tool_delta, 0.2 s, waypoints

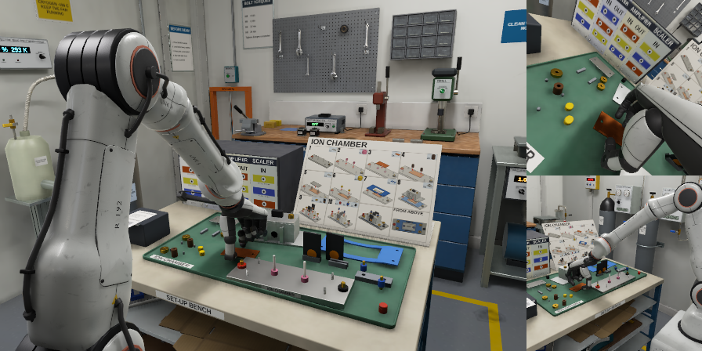R -83 485 938, 0 100 1, 31 -1 95, 30, tips 23 31 157, 23 103 159, 9 62 105, -14 57 93, -30 56 84. Base. Camera 491, -1 27 96, 100 3 0

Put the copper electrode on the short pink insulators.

R500499503500500500496t500503498i500497498m500500500r500500500l500500500
